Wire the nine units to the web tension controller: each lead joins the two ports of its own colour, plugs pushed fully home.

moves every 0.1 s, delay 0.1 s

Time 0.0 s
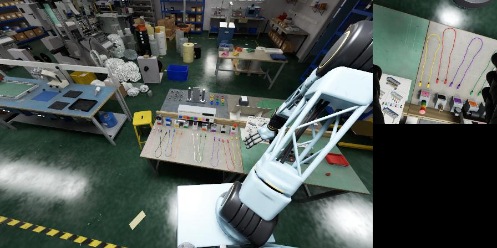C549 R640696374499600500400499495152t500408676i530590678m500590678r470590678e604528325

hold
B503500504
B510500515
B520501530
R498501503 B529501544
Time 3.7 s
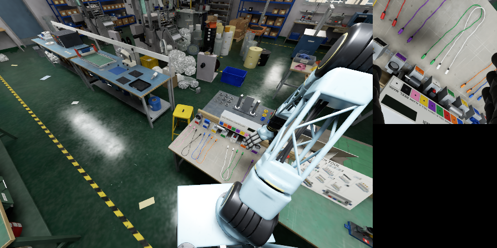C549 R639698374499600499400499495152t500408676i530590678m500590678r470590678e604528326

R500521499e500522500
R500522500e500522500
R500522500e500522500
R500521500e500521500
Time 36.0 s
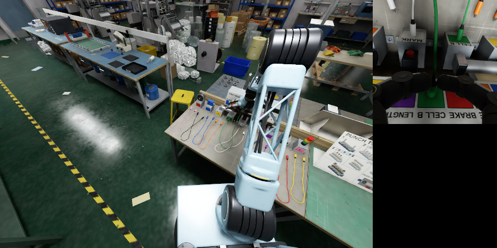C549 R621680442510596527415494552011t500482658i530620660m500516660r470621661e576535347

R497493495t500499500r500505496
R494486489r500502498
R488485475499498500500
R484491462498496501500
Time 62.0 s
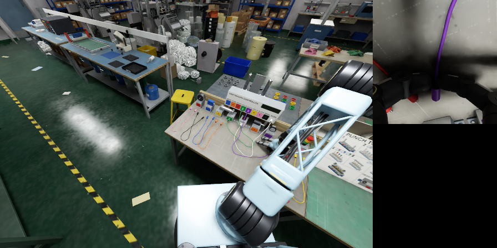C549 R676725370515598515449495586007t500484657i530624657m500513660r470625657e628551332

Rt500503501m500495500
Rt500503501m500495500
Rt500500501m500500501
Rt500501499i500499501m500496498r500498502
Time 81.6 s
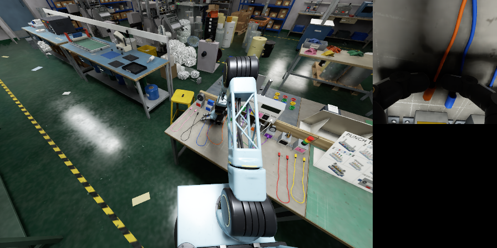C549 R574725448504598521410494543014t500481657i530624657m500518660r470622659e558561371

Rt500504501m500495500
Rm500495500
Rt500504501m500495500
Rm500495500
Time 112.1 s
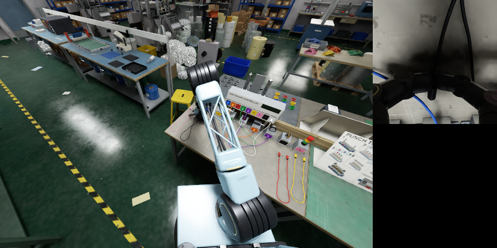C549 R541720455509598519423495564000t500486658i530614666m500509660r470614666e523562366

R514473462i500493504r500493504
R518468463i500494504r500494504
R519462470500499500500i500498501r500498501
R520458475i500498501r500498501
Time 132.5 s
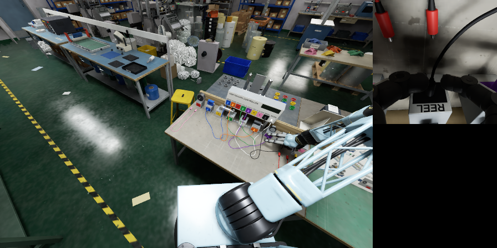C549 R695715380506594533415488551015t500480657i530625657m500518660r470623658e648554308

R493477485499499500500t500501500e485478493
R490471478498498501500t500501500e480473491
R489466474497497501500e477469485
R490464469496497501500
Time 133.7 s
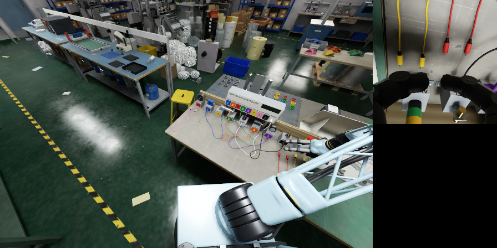C549 R709697352500597523410490543015t500480658i530625657m500518660r470624657e642541294

R512530513
R507521510
R503510505
R501503502500500499500
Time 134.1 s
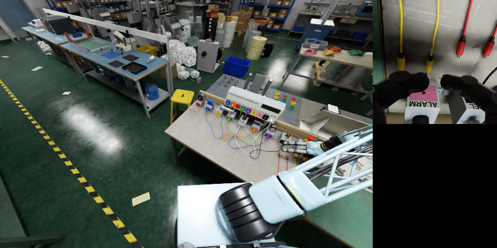C549 R714709357500597523410490543015t500480658i530625657m500518660r470624657e650553299

hold
hold
hold
R500506500500502500500
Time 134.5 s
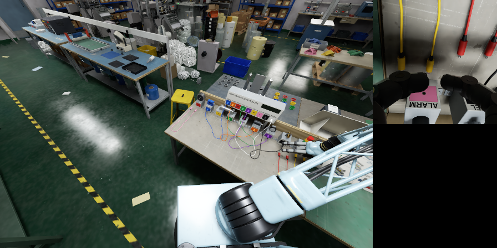C549 R714709357500597523410490543015t500480658i530625657m500518660r470624657e651553299

R499514500500503500500
R499524500500505500500e506512509
R500529499500506500500
R500526499
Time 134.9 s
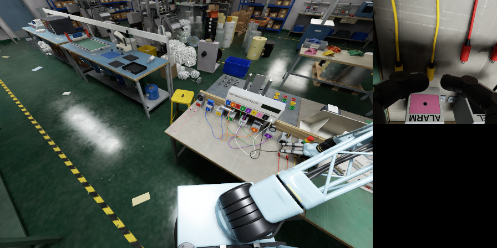C549 R714716357501597523413490548015t500480658i530625657m500518660r470624657e652557301

R500521499
R500514499
R499511500
hold
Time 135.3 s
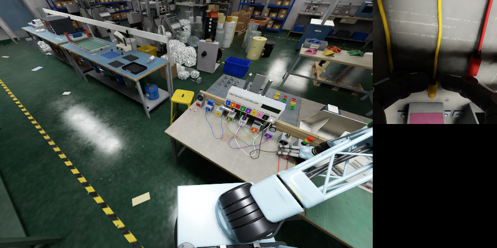C549 R714724357502597523414490550015t500480658i530625657m500518660r470625656e656563303

hold
Rt500500501
Rr500499502
Rt500501501m500499500
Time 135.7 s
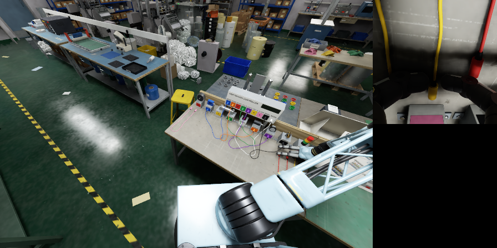C549 R714725357502597523414490549014t500480657i530625657m500518660r470626656e657563303

R499503499t500504500m500495500
R499504498r500498502
Rt500504500m500495500
Rt500503501m500495500
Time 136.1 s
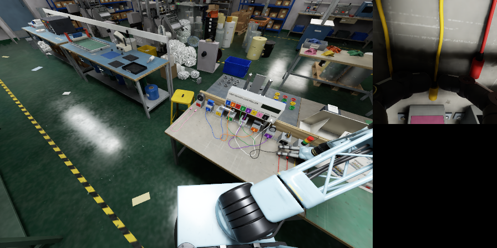C549 R714725357502597523414490550006t500484657i530625657m500513660r470626656e657564302

Rm500495500
Rt500503501m500495500
Rt500503501m500495500
Rt500501500i500499501m500497499
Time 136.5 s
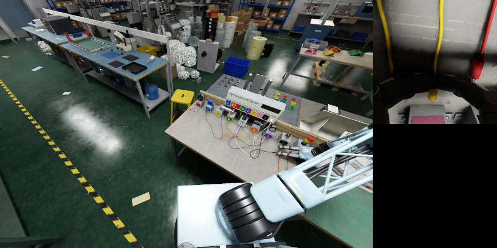C549 R714725357502597523414490550000t500486657i530625657m500509661r470626655e657563302

Rt500502499i500495504m500494497r500496504
Ri500493506m500494496r500494506
Rt500503499i500493506r500492507
Ri500492506m500493496r500492507
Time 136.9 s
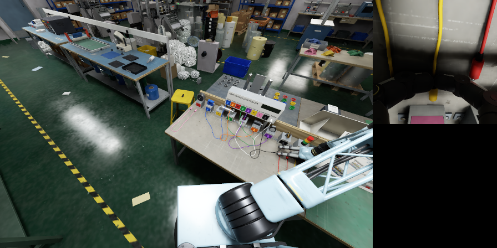C549 R714725357502597523414490550000t500486657i530622659m500509660r470624657e657563302

Ri500492506m500494497r500493506
hold
Ri500492506
R499502498
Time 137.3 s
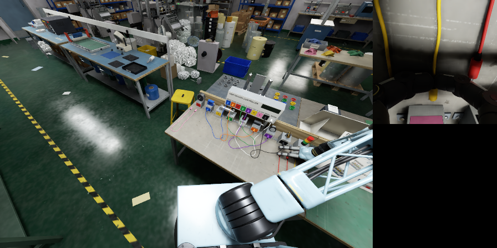C549 R714725357501597523414489550000t500486657i530619662m500508660r470621660e657564302

R497495495
R495486491
R491474489i500495503
R487464488500500499500t500504498i500495503m500493496r500497502
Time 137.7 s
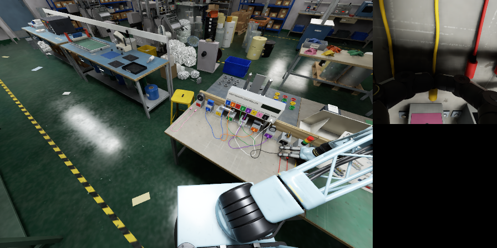C549 R712721354502597523414490550000t500486658i530612667m500508660r470617663e655561300

R482457488501500500500i500492505m500494497r500495503
R479453487501500501500t500503498i500492505m500495497r500495503e472461484
R476453488i500492504m500494497r500493505e468461486
R472455491501501502500t500504498i500494503m500493496r500492505e467463486
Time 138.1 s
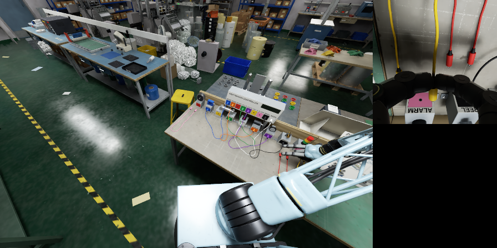C549 R703700348502597524414489550000t500486658i530602673m500508660r470611668e642541292

R464462494t500505498i500494503m500492496r500492505
R457470498501500502500t500505497m500491495
R451482505501500502500t500506497i500496502r500494503
R448491508501500502500m500490494
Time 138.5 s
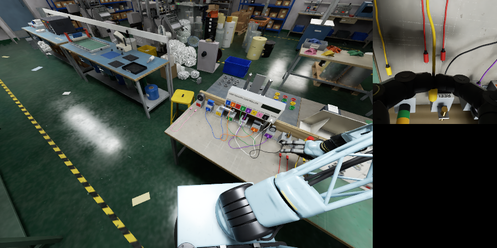C549 R689688347501597526414487550000t500486658i530597675m500508660r470604672e632530289

R446497511501500502500i500498501m500491495r500495502
R447498511501500502500t500504498m500494497r500495502
R447499511501500502500t500503498i500501500m500495497
R447500511i500503498r500501500
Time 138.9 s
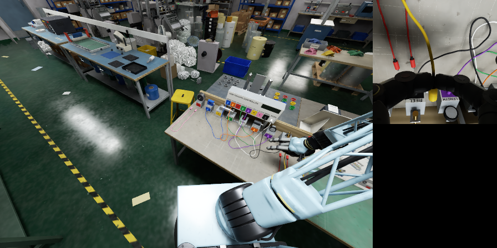C549 R666686351499596527415485551000t500486658i530595676m500508661r470597675e621523288

R446500512502500501500i500504498r500503499
R446500512i500505498r500504498
R447499511501500502500m500494497
R447499512501500502500i500502499m500495497r500502499
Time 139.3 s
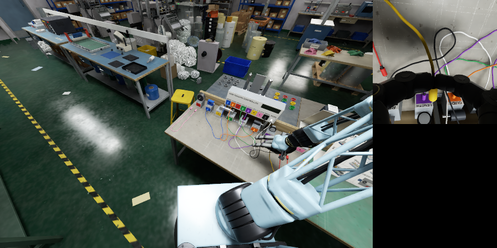C549 R643686357499596529415483550000t500486658i530601674m500508661r470600674e613519290

R447500512502500502500m500494497
R447500511
R448499511i500501499r500501499
R447499512501500502500i500502499r500502499
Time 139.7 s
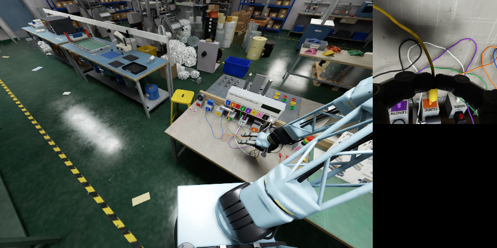C549 R620686361497595531416481551000t500486658i530601673m500508661r470601673e606516292

R446500512502500502500i500504498r500504498
R448500512i500505497r500505497
R448498516502500502500i500505497r500504497
R455496522i500504497r500504497
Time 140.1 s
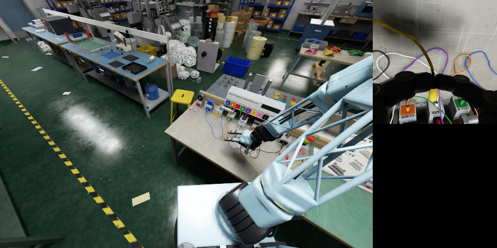C549 R598686366496595532416479551000t500486658i530605671m500508661r470605671e599514297

R479494528i500503498r500504498
R501491536501499501500
R521489537r500501500
R536489534i500499501r500497501
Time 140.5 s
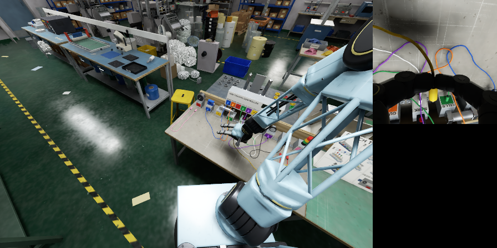C549 R591683379495594533416477550000t500486658i530609669m500508661r470610668e592513304

R543490531i500496502m500495497r500497502
R545491530i500495503r500496502
R545491531r500496502
R544492533i500497502r500496502
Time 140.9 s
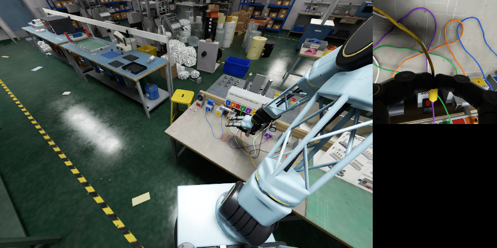C549 R609679393494594533416477550000t500486658i530605671m500508661r470606670e593516308

R541496536
R538500538
R533504539m500494497r500498501
R529506537r500499501
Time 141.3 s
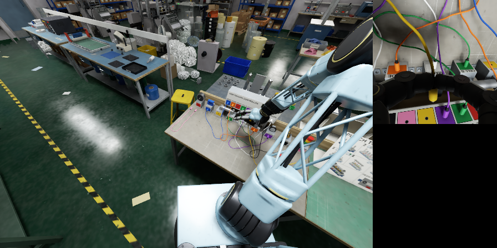C549 R626678408494594533416477550000t500486658i530603672m500508661r470603672e600522316

R522506531i500501499r500501500
R516505523i500502499r500502499
R508503512
Ri500501500m500495497
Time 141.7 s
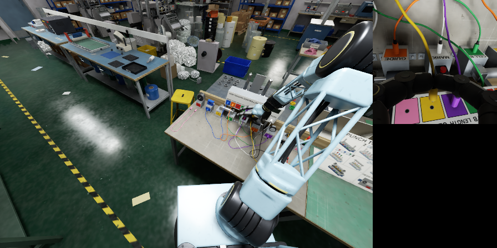C549 R635680420494594533416477550000t500486658i530604672m500508661r470604672e605529325

Ri500498501r500499501
R500499500
Rm500494497
R502500504499500501500i500501499r500500499
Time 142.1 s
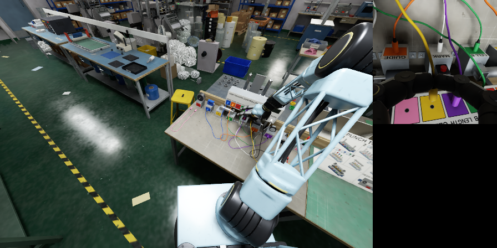C549 R635680421494594534416477550000t500486658i530603672m500508661r470604672e605530326

R504500508497499502500i500502499r500501499
R505501511496499502500i500503498r500503498
R505501510
R505500507i500502499
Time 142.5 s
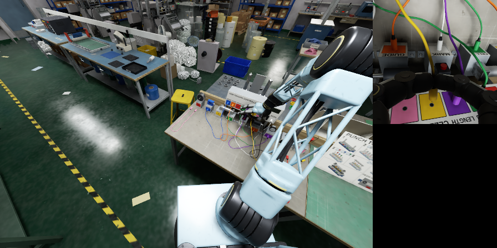C549 R636681424492595530417477550000t500486658i530605671m500508661r470605671e606532329

R504499505i500502499
R503500505
R502500505
R501498505
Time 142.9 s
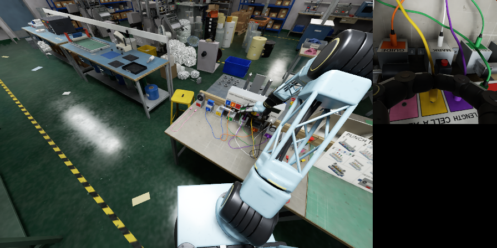C549 R638681426492595530416477550000t500486658i530607670m500508661r470606671e606534331

R500497506r500502499
R502497508t500504498m500493496
R504498509t500505497r500501500
R506498509t500506496m500492495
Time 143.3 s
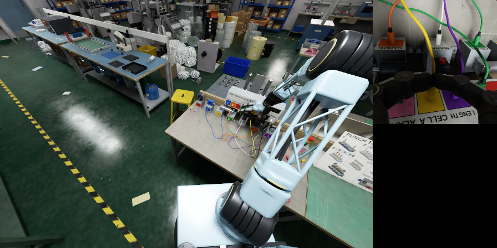C549 R638680428491595529417477550000t500485659i530607670m500508661r470607670e606534332

R506497509t500507496m500491495r500499500
R506497509r500500499
R504498506t500508495m500490494r500500499
Ri500499501m500489494r500499501
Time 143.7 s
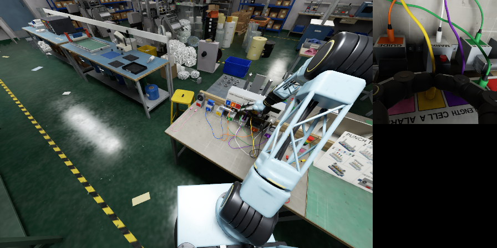C549 R639680430491595529417477550000t500485659i530607670m500508660r470607670e607535333

hold
R504498506501500500500t500509495i500497502m500488493r500497502
R503498504t500506496i500501499m500492495r500501499
R501499502t500498498i500511493m500503498r500511493
R500499501t500492499i500516489m500512499r500516489
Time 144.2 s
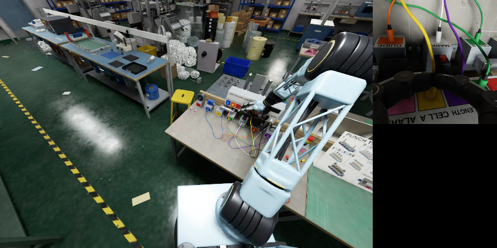C549 R639680429491595529417476551000t500485659i530605671m500508660r470605671e607535333

R500499499t500491499i500515488m500515500r500515488
R500499498t500491500i500510492r500510492
Rt500494500m500506501
R498494496t500498500
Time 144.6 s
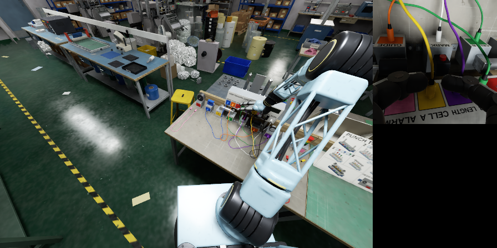C549 R639680429491595530417476550020t500477658i530622659m500521660r470622659e607535332

R496487491
R492485478499501499500e486482486
R490489464t500501500e483478480
R495494454498502498500e487479475
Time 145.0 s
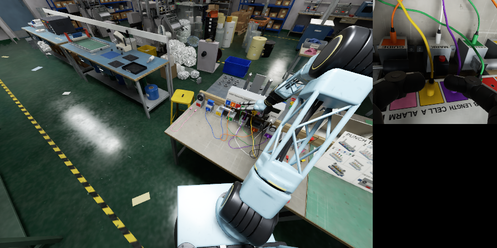C549 R637676424492595530417477551024t500475658i530624658m500522660r470624658e604530328

R506497450498503498500e493482473
R519501453498503498500
R530504459498502499500
R538506463498502499500
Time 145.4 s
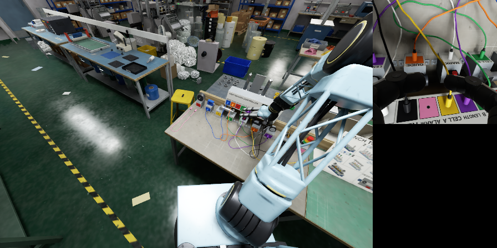C549 R639674405496596528418481554023t500476657i530624658m500522660r470624658e601523318

R542507466498502498500
R542508467498503498500
R542508468498503498500
R543508467498502498500
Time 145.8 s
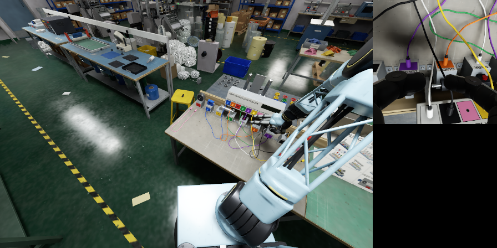C549 R656677390499597526420483557023t500476657i530624658m500522660r470624658e608523312

R542507467498502498500
R541507467498503498500
R541507467499503498500
R542508467499503498500e517507492
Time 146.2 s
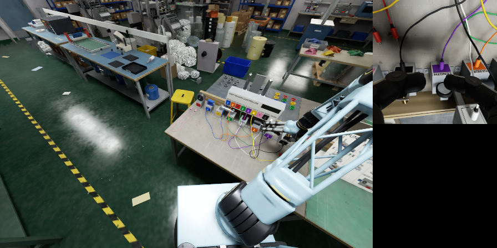C549 R674680376502597524421487560023t500476657i530624658m500522660r470624658e616526307

R542508466498502498500
R541507468498502497500
R542507467499503497500
R542508467499503498500
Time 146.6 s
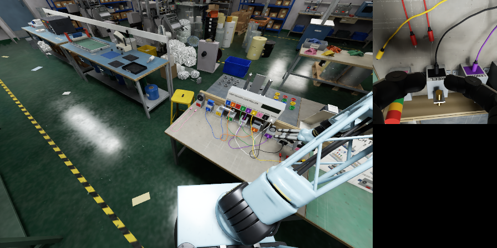C549 R692684361505597522423490563023t500476657i530624658m500522660r470624658e624529303

R543510469498502498500
R541518476498502498500
R538528484499502498500
R531537496499502498500
